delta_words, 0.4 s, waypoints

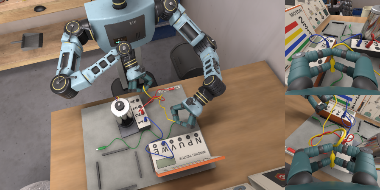R -37 716 398, 39 63 -67, -78 -17 -61, 0, tips 19 -5 108, 19 6 108, -19 10 107, -19 -11 107. L 89 713 244, -70 46 -54, -57 9 82, 0, tips 19 5 109, 19 -7 109, -19 -10 107, -19 11 107. Base. Camera 848, -6 88 48, 100 7 0

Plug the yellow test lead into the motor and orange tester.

R right 9 down 1 near 27 tipnear 16 cw 9 tipright 10t500510492i500484485m500484486r500516486 L left 1 up 6 near 35 tipnear 6 ccw 3 tipleft 11t500488488i500518483m500515487r500484486 B500500500
